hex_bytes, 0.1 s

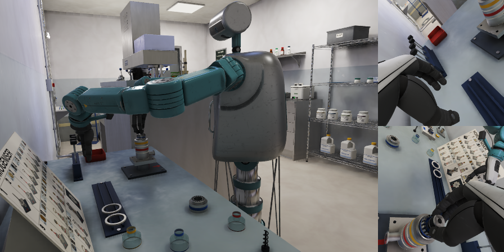R -219 205 1081, 1 100 0, -20 0 -98, 15, tips 14 33 124, 24 63 125, 6 62 125. L -358 240 837, 0 100 0, 44 0 -90, 52, tips 15 -13 125, 24 -80 126, 7 -80 126. Base. Camera 393, -1 18 98, 100 3 0

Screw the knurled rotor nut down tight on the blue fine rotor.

8047FE8077F780A9D5FE680C8247E98027E87F97FF7E77F280080080080080080074C800800800800800800800800800800800800
